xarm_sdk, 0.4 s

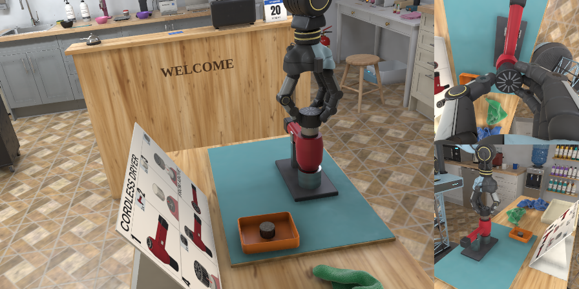R 700 -86 240, -1 0 -100, -97 -25 1, 50, tips 0 -33 175, 30 24 176, 0 40 179, -30 28 177. Camera 861 810 634, 8 -88 -46, -99 -3 -10
arm.set_servo_cartesian([699.7, -85.9, 240.1, 179.2, 0.2, -75.5])
arm.set_gripper_position(277)
arm.move_thumb(0.0, -32.9, 174.9)
arm.move_index(30.3, 23.9, 175.9)
arm.move_middle(0.0, 40.1, 178.6)
arm.move_ring(-30.3, 27.5, 176.6)

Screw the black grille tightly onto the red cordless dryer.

arm.set_servo_cartesian([700.1, -85.5, 228.6, 179.2, 0.1, -75.5])
arm.set_gripper_position(194)
arm.move_thumb(0.0, -13.1, 169.0)
arm.move_index(30.3, 20.9, 175.1)
arm.move_middle(0.0, 15.9, 173.1)
arm.move_ring(-30.3, 21.0, 174.9)
